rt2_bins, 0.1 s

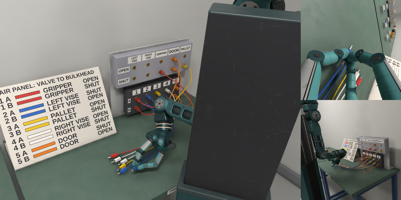R 16 289 47, -72 45 -52, 15 84 52, 0, tips 0 -12 149, 0 0 145, -10 6 151. Base. Camera -675 63 739, 83 23 -50, 29 -96 5

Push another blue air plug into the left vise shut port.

0 137 131 141 130 130 104 229 128 128 128 128 128 128 128 128 128 128 128 128
